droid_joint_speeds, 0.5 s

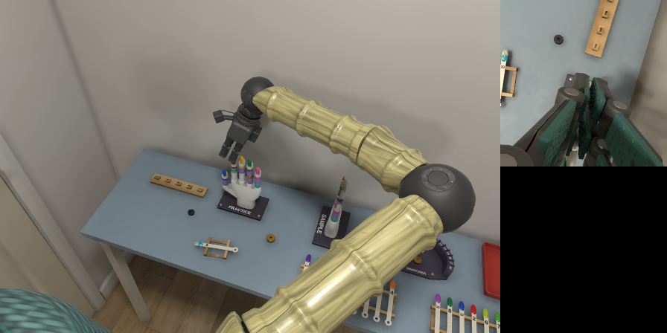R joints 114 53 64 103 -63 -65 -34, 748 -220 1011, 2 34 -94, 97 -24 -6, 3. Torso joints 632. Base. Camera -42 -338 1824, 67 5 -74, 8 -100 0

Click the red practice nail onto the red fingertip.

[-0.01, 0.00, -0.01, 0.00, -0.01, 0.02, 0.00, 1.00, 0.000, 0.000, 0.000, 0.000]
